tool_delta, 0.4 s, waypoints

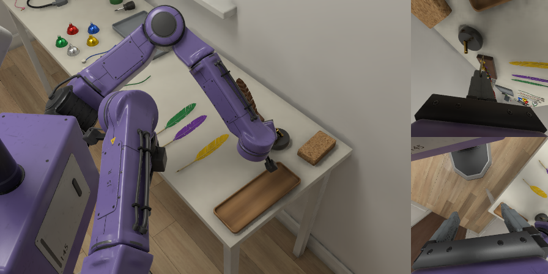R -141 661 441, 0 100 0, 10 0 99, 94. L 118 851 764, 14 62 77, -96 27 -5, 3. Camera 965, -3 76 65, 100 4 0

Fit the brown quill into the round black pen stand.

R500500500 L487472510500471470497
